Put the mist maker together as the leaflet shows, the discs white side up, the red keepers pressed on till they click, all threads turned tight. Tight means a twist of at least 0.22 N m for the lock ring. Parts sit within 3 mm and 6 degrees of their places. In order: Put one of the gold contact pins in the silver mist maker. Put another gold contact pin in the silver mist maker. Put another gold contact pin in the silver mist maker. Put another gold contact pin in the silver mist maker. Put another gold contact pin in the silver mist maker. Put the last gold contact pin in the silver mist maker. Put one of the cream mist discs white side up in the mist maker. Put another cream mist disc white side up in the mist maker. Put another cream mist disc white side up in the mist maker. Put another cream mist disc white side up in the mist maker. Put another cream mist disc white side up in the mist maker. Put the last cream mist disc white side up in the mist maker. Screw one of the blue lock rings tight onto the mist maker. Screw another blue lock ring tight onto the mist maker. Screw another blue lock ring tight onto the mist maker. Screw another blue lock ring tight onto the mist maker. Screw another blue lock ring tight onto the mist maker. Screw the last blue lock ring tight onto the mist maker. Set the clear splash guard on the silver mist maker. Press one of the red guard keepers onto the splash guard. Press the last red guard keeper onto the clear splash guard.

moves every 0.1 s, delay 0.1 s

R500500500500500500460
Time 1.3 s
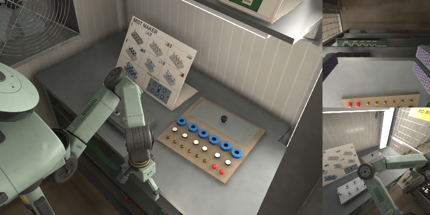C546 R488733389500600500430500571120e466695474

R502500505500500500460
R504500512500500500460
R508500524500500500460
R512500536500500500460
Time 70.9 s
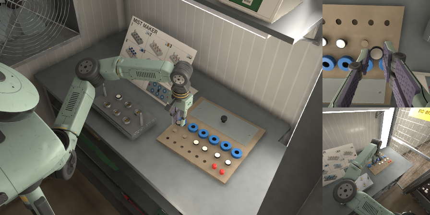C546 R520740471500600500422500562023e433697492

R444480528
R441487528
R439492529e440502500
R438494530e440505497
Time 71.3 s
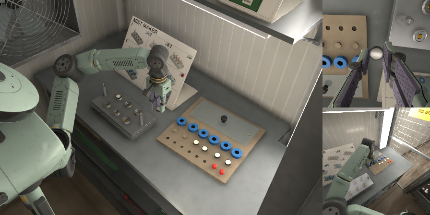C546 R498732482501600500422501562023e412695494

R438496530
R437500530
R438504530e442506484
R439508529e444503479
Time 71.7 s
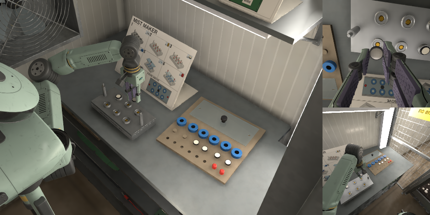C546 R473730493501600500422501562023e387699492

R443514527e448504477
R447523526e453506476
R461531519e465511482
R472536513e474518489
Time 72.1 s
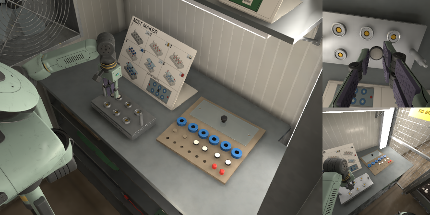C546 R449735504500600500422501562023e366701483

R486533506e485518496
R495525503
R500512501
hold
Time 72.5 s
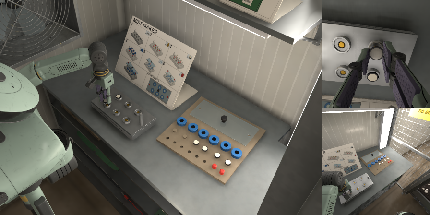C546 R442748508500600500422500562023e358708480

R500500500
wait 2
R501501500
R501503500
R501505500
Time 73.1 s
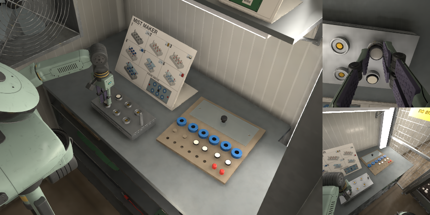C546 R442749508500600500422500562023e358708480

R500506500
hold
R500502500
hold
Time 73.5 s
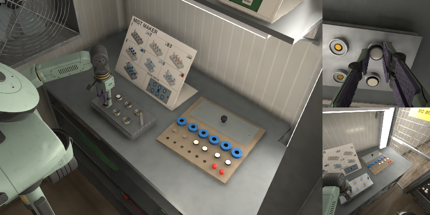C546 R442751508500600500422500562023e358709480

hold
R500500500500500500511
hold
hold
hold
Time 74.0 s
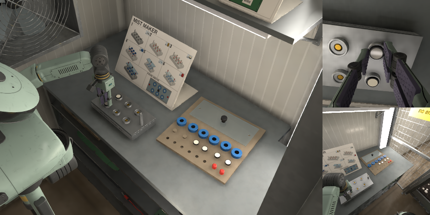C546 R442751508500600500422500562027e358709480

hold
R500494499
R500486499
R506475497
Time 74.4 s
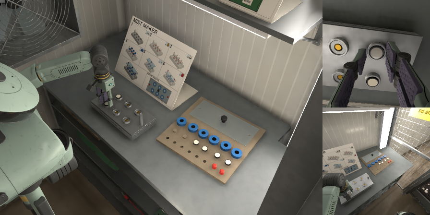C546 R442751508500600500422500562034e358709480

R514467494
R526466486
R538470480
R549478475e540474512
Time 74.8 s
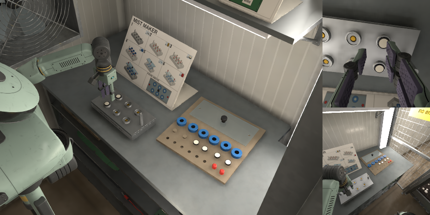C546 R447739505500600500422500562034e364702482

R555486472500501500500e545476512
R558493470e549480512
R558498469500502499500e551486512
R558500470500502499500e556500516
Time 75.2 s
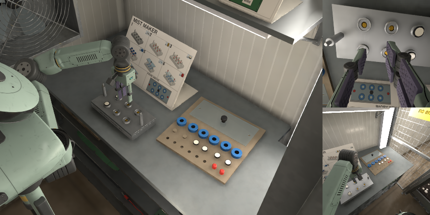C546 R469732494499600500422499563034e382693487

R558500471500502499500e559505515
R559501470500502500500e561500508
R558501470500502499500
R558501469500502499500e562505501
